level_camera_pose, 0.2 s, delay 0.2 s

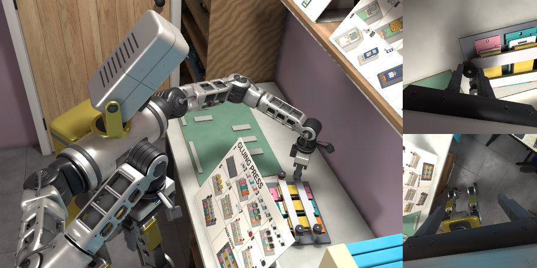R -71 792 581, 0 100 0, -60 0 -80, 110. L 415 1131 1094, 0 100 0, -34 0 -94, 27. Base. Camera 1211, 3 66 75, 100 -5 0
R482698395500600500440500420110 L604783524500600500466500406027 B500500500

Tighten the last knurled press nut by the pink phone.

L604783524500600500460500408022
